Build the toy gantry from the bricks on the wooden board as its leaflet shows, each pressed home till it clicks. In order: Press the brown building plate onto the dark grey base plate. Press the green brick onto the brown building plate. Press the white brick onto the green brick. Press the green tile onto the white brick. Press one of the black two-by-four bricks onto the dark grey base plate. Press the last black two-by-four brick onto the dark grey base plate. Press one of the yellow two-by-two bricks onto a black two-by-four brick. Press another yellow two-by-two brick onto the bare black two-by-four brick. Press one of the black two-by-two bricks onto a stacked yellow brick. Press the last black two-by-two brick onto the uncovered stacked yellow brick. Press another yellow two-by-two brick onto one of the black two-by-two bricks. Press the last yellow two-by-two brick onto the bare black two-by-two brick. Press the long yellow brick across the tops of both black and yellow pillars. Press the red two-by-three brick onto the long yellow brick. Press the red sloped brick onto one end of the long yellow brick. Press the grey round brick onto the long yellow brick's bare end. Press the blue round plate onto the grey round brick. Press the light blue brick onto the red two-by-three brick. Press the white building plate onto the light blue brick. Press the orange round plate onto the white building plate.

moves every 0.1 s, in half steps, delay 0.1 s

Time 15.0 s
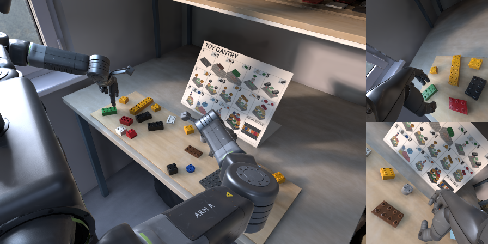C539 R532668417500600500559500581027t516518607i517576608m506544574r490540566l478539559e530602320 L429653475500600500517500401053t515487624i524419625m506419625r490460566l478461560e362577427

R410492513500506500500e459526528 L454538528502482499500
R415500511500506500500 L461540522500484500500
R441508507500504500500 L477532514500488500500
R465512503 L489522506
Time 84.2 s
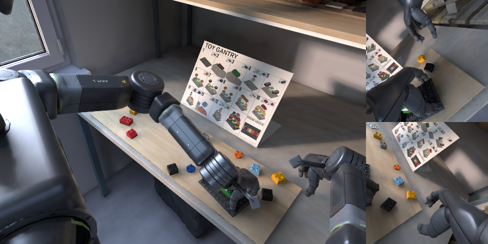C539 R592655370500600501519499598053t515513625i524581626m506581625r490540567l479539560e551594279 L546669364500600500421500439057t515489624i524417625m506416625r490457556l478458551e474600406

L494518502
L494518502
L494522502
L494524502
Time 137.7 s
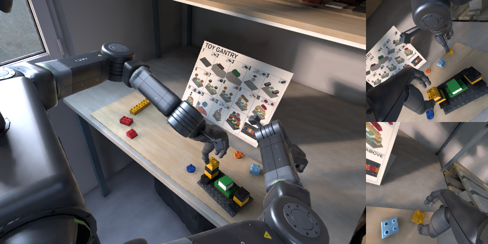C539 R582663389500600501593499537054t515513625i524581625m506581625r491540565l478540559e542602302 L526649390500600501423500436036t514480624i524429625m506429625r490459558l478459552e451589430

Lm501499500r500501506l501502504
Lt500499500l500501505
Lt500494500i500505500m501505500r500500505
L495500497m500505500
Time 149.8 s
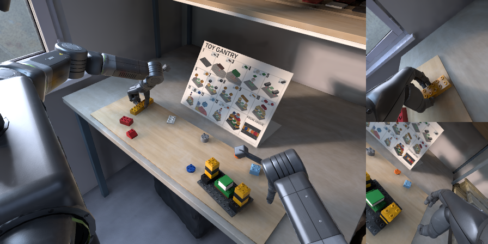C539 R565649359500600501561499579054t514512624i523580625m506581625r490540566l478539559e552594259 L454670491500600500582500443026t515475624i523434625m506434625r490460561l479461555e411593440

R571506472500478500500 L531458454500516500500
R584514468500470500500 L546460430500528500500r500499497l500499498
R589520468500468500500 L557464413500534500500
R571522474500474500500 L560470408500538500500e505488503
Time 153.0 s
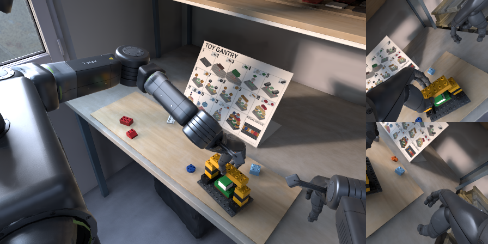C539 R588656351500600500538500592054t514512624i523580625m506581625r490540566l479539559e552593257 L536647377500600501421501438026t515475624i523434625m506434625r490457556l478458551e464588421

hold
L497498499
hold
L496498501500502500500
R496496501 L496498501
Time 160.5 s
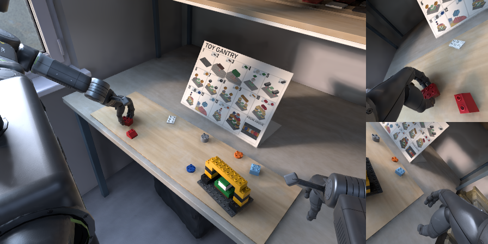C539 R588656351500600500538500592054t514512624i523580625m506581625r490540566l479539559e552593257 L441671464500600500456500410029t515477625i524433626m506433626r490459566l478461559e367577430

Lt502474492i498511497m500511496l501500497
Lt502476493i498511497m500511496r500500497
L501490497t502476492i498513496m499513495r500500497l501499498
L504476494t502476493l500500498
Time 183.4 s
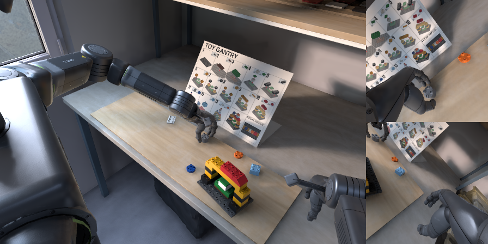C539 R588656351500600500538500592054t514512624i523580625m506581625r490540566l479539559e552593257 L523671437501600500425501433040t516481624i524427625m506425625r490459566l479461559e432593437

Lt500496500i500505500m500504500
Lt500496500i500505500m500504500
Lt500496500i500505500m500504500
L497498499t500496500i500505500m500504500
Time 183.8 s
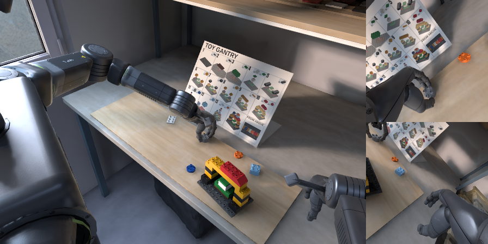C539 R588656351500600500538500592054t514512624i523580625m506581625r490540566l479539559e552593257 L523671437501600500426500433030t515477625i524433625m506430625r490459566l479461559e432593437

Lt500500499i500501500m500504501
Lt500501500m500504501
Lt500499500i500502500m499500500
Lt501488498i499506499m500503498r500500499l500500499
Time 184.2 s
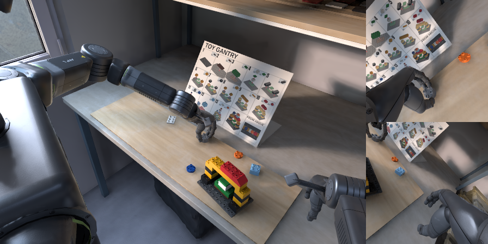C539 R588656351500600500538500592054t514512624i523580625m506581625r490540566l479539559e552593257 L523671437501600500426501433028t515477624i524434626m506434626r490459566l479461559e432593437

Lt502480496i499509498m500506497r500500497l500500497
Lt502481495i499509497m500507497l501500497
L498498501t502481495i499511497m500509497r500500497
Lr500500497l501499498
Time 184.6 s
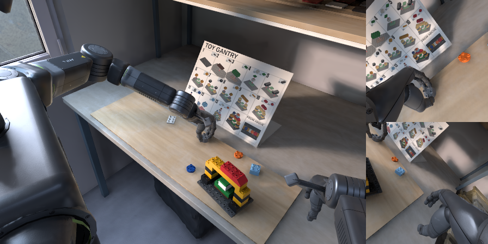C539 R588656351500600500538500592054t514512624i523580625m506581625r490540566l479539559e552593257 L523671437501600500426500433025t515474624i524435626m506434625r490459563l479461557e432593437

Lt502481495l501500498
L497498499i498511497r500500497l500500498
Lt502479494r500500497l500500498
Lm499509497l500500498
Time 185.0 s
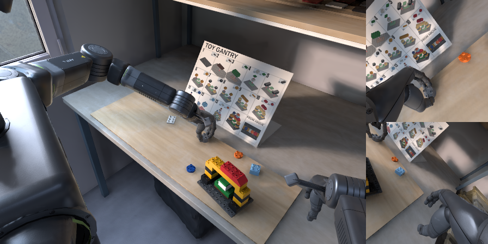C539 R588656351500600500538500592054t514512624i523580625m506581625r490540566l479539559e552593257 L523671438501600500426501433024t515474625i525435626m507434625r490460560l479460554e431593437

L497492499t502478493i497512496m499510496r500499497l500499498
L497480497l500499498
L499462485500502500500t503478493i498513496
L502448463500506500500i498513496r499499499l500499499
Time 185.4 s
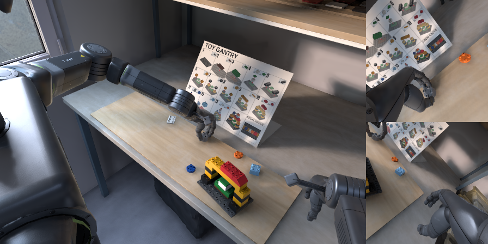C539 R588656351500600500538500592054t514512624i523580625m506581625r490540566l478539559e552593257 L522669437500600500426500433024t515474624i524435626m506435625r490459557l479459552e431593437

L506440441500512500500e508472504
L506436422500516500500t503477493r499499499e513470502
L508436411500518500500t503476493i498514496r500499499e519470500
L509436406500518500500t503476492m500511496
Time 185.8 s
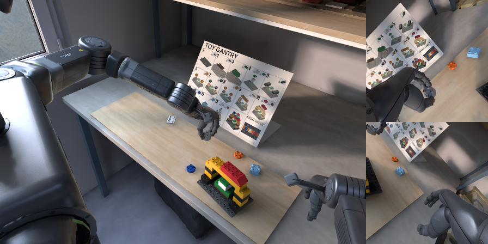C539 R588656351500600500538500592054t514512624i523580625m506581625r490540566l479539559e552593257 L524657425501600500420501440024t515474624i524435626m506435625r490458556l478458551e432588438

L508440404500520500500t503475492i498514495
L506442405500520500500
L506444405500520500500
L508448403498518501500e542478486
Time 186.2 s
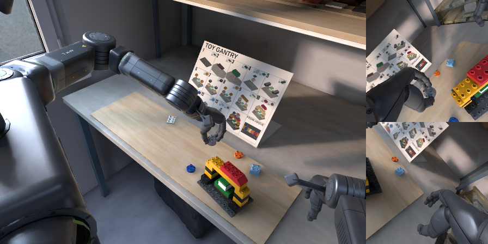C539 R588656351500600500538500592054t514512624i523580625m506581625r490540566l479539559e552593257 L526645406501600500413501451024t515474624i524436626m507435625r490457556l478458551e437584437

L508462411500516500500e545482483
L506486422500514500500e546494478
L503508446
L499520473498504501500
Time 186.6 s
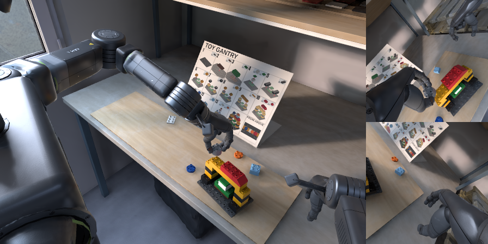C539 R588656351500600500538500592054t514512624i523580625m506581625r490540566l479539559e552593257 L528640388501600501408501461024t515474624i524436625m507435625r490457556l478458551e447581433

L497520492
hold
L498500501499500498500
hold
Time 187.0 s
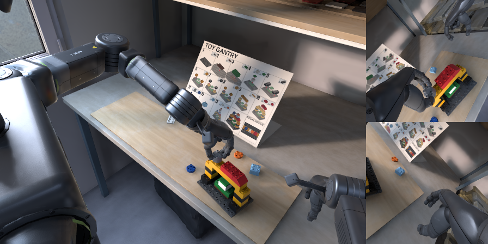C539 R588656351500600500538500592054t514512624i523580625m506581625r490540566l479539559e552593257 L528643387500600500408500462024t515474624i524436625m507435625r490457556l478458551e448583432

L498498501
hold
hold
L497498503
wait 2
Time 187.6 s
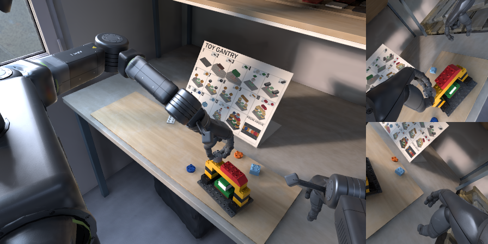C539 R588656351500600500538500592054t514512624i523580625m506581625r490540566l478539559e552593257 L528643387501600500408501462024t515474624i524436625m507435625r490457556l478458551e448583433

hold
hold
L497500499501498502500
L499502496
L499504496
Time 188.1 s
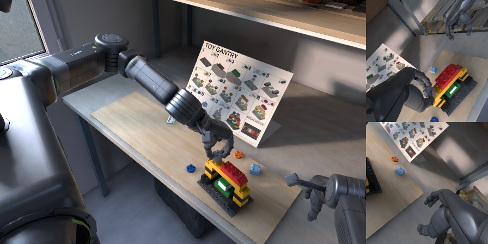C539 R588656351500600500538500592054t514512624i523580625m506581625r490540566l479539559e552593257 L528643387500600500408500461024t515474624i524436625m507435625r490457556l478458551e448583433

L497504499500498500500
L496506501
L496508501
L497510499
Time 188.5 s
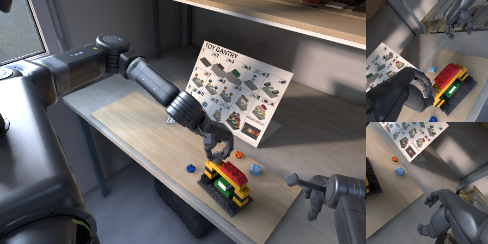C539 R588656351500600500538500592054t514512624i523580625m506581625r490540566l479539559e552593257 L528645387500600500408500460024t515474624i524436625m507435625r490457556l478458551e448584432

L496512499
L496514499
L496516499
L496518499
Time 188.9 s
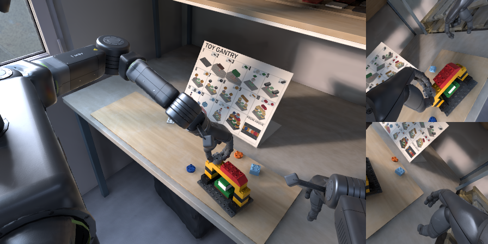C539 R588656351500600500538500592054t514512624i523580625m506581625r490540566l479539559e552593257 L528646387501600500408501460024t515474624i524436625m507435625r490457556l478458551e448585432

L496522499
L498498501500500500500
hold
L498494501500500500500
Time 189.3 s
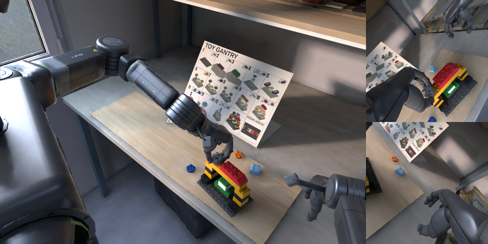C539 R588656351500600500538500592054t514512624i523580625m506581625r490540566l479539559e552593257 L528646387501600500408501460024t515474624i524436625m507435625r490457556l478458551e448585432

hold
Lt505474492m499510497
hold
hold
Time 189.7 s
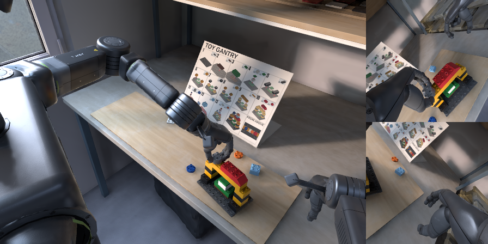C539 R588656351500600500538500592054t514512624i523580625m506581625r490540566l479539559e552593257 L528646387500600500408500460024t515474624i524436625m506435625r490457556l478458551e448585432

hold
L496496499t503478494i498512497m500508497
Lt501491498i499505499m500504499
L496494499t500501500i500500499m500499500
L498494501t500501500i500499500
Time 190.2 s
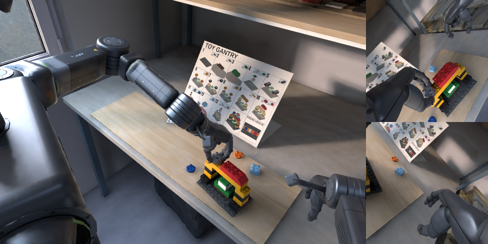C539 R588656351500600500538500592054t514512624i523580625m506581625r490540566l478539559e552593257 L527646386501600500408500460025t516475625i525435626m506435626r490457556l478458551e448585432

L498488501t500501500i500498500m500498500
L498480501t500501500i500498500m500498500
L498460501t500504500i500495500m500495500r500500501
L496446501t500508500i499492500m500492500r500503503l500501501
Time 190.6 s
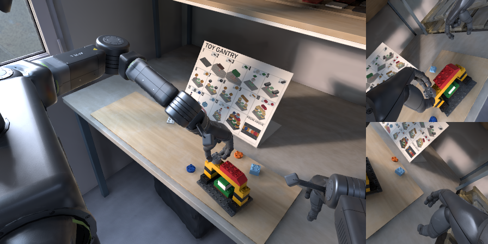C539 R588656351500600500538500592054t514512624i523580625m506581625r490540566l478539559e552593257 L528644387501600500408501460029t515477625i525433626m506432626r490457556l478458551e448584432

L496448499t500505500i499493500r500502506l501502505
L497462499r500501504l500501504
L497480499r500500503l500501503
Lt500499500r500500502l500501504
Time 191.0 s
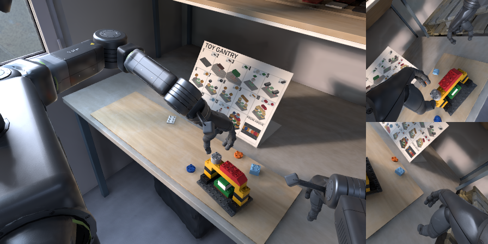C539 R588656351500600500538500592054t514512624i523580625m506581625r490540566l479539559e552593257 L527635387501600500408501460043t515483625i524425625m506425626r490460561l478460555e448580433

Ll501501504
Lr500500502
Lr500500502
Lt500501500i500498501m500501499
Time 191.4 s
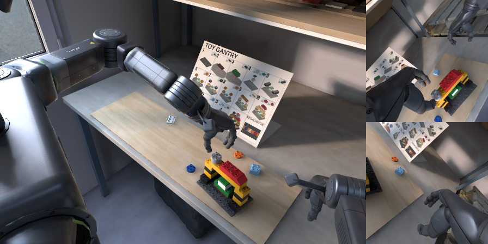C539 R588656351500600500538500592054t514512624i523580625m506581625r490540566l479539559e552593257 L527634387501600500408500460042t515482625i524425625m506424626r490460564l479461559e448579433

Lt499507501i498491502m500510495
Lt499518501i495480501m499523480r500500501
Lt500525499i493476498m500529461
Lt500523497i494479496m501520456r500500501
L498498501i496489497m501508472r500500501
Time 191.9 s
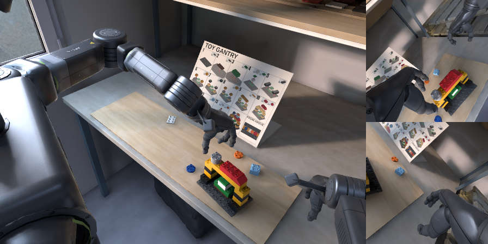C539 R588656351500600500538500592054t514512624i523580625m506581625r490540566l479539559e552593257 L527634387501600500408500460056t515498626i519406627m505448604r490460565l479461559e448579433

hold
Lm500500496
hold
hold
L486502509500504500500t501492502i500509502e487492506
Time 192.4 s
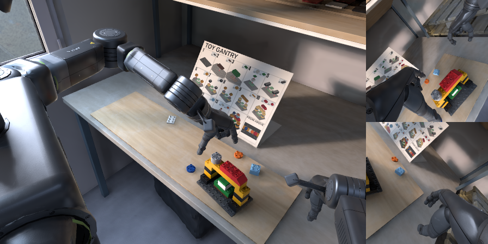C539 R588656351500600500538500592054t514512624i523580625m506581625r490540566l478539559e552593257 L527634387500600500408500460072t515512623i515395624m506456575r490460566l479461559e448579433

L472510518500508500500t501486502i500514502
L454524532500518500500t500485499i499515497
L440540541500528500500t500489496i500511493
L436556547500534500500t500491490i500510486
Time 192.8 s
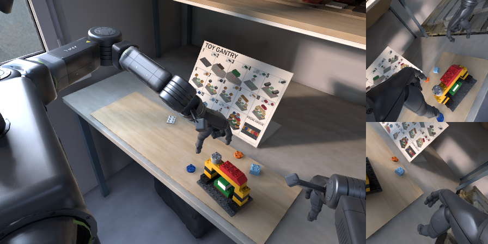C539 R588656351500600500538500592054t514512624i523580625m506581625r490540566l479539559e552593257 L523636390500600500406500466052t515499625i515409625m506456574r490460566l479461559e441579436

L442566541498536501500t501489484i501511485
L456580532498536501500t501490486i501509489
L467588522500536500500t500495492i501503496e455526504
L479592513500528500500t499496497i500502499e478528499
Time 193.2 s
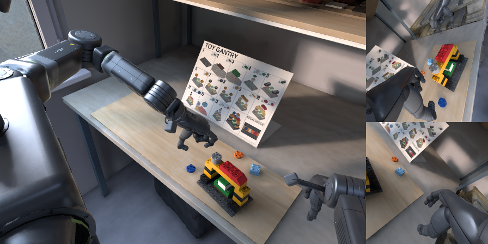C539 R588656351500600500538500592054t514512624i523580625m506581625r490540566l479539559e552593257 L511652399500600500400500493029t516484608i516424608m506456574r490460566l479461559e422586441

L488586508500520500500t499499501i500503500e494530496
L492566503t500494499i501507498m500500498r500500498l500500499e503528495
L496544499t501499499i500499500m500501500r500500501l500500501e503520497
L497518499i500498500r500500501
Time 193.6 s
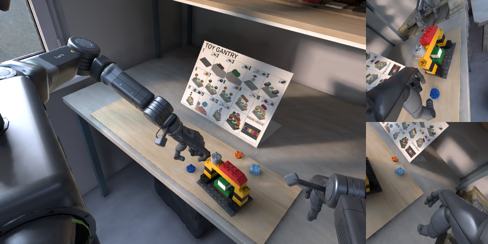C539 R588656351500600500538500592054t514512624i523580625m506581625r490540566l479539559e552593257 L509667400499600500400499505025t515482608i517427607m506456574r490460565l479461559e421590440

Lm500500501r500500501l500500501
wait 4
L499498498
hold
hold
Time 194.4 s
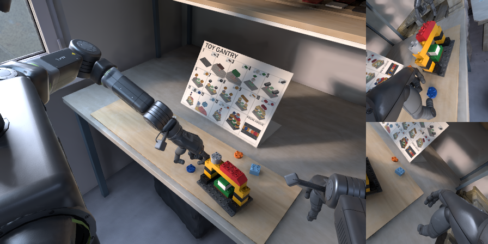C539 R588656351500600500538500592054t514512624i523580625m506581625r490540566l479539559e552593257 L509670400500600500400500505026t516482606i517425607m506456574r490460566l479461560e422591440

hold
L499512498
L499526498
L499532498
L500526500501502497500
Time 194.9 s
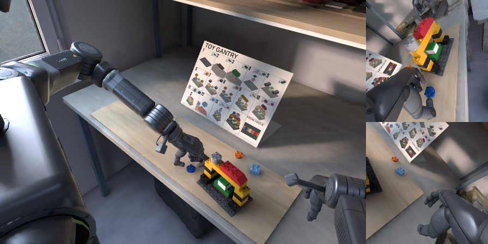C539 R588656351500600500538500592054t514512624i523580625m506581625r490540566l479539559e552593257 L509673400499600500400499505026t516482606i517425607m506456574r490460566l479461560e422593439

L499518498
L498510501
hold
hold
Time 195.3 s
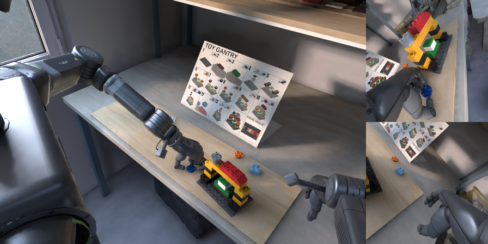C539 R588656351500600500538500592054t514512624i523580625m506581625r490540566l479539559e552593257 L509677400500600500400500506026t516482606i517425607m506456574r490460566l479461560e422596438

hold
L499500498
L499504498i500499501
L497506499t501500500i499499501
L497498499
hold
Lt500500501
